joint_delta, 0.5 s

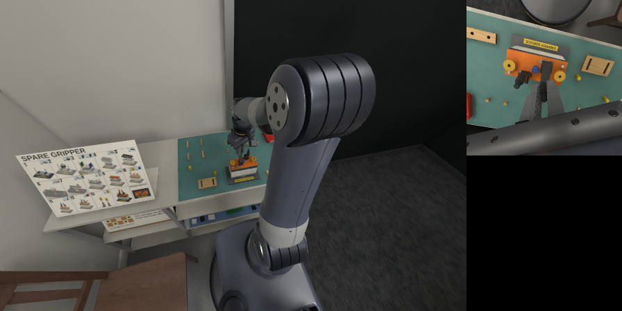R joints 0 21 100 1 59 151, 436 15 201, 1 0 -100, -49 87 0, 12. Torso joints 514. Base. Head -13 52. Camera 14 151 732, 60 -15 -79, -23 -97 1

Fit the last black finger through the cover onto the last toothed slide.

R500510509500481500488 B500500500
